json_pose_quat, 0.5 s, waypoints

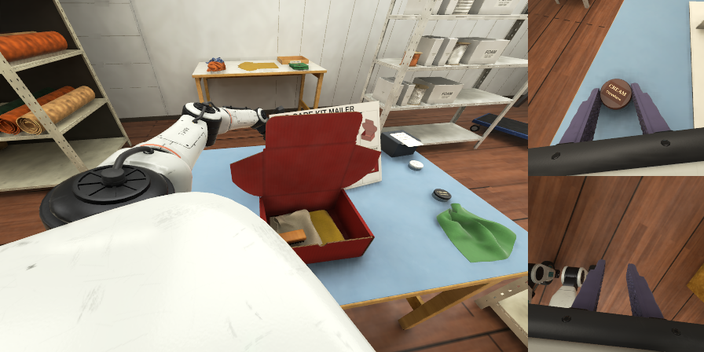R 403 -362 161, 0 0 -100, -5 -100 0, 35. L 607 693 26, 69 6 -72, 9 -100 0, 48. Base. Head 60 40. Camera 114 74 505, 38 66 -64, 87 -50 0
{"right": {"position": [0.403, -0.362, 0.161], "rotation": [0.000, -1.000, 0.026, 0.000], "gripper": 0.035}, "left": {"position": [0.607, 0.693, 0.026], "rotation": [0.016, -0.926, -0.040, -0.376], "gripper": 0.048}, "base": [0.000, 0.000, 0.000], "head": [1.050, 0.699]}

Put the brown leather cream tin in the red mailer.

{"right": {"position": [0.401, -0.362, 0.161], "rotation": [0.000, -1.000, 0.026, -0.001]}, "left": {"position": [0.419, 0.682, 0.080], "rotation": [0.006, -0.955, -0.024, -0.297], "gripper": 0.039}}
